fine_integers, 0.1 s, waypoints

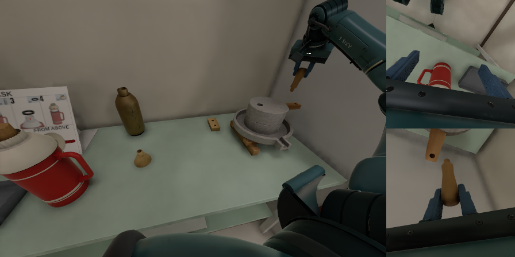R 435 -674 1113, 20 -48 -85, 93 37 1, 28. L 259 272 1126, 0 0 -100, 0 100 0, 110. Base. Head -24 38. Camera 108 -36 1259, 72 -32 -62, -41 -91 0
43545,-67351,111312,14947,21905,-4031,2830,25942,27213,112618,-3,31380,76,11000,0,0,0,-4244,6630

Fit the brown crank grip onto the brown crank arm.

41139,-70537,108218,15847,21317,-4384,0,26043,27189,112645,-16,31418,-22,11000,-33,14,-1,-4120,6625
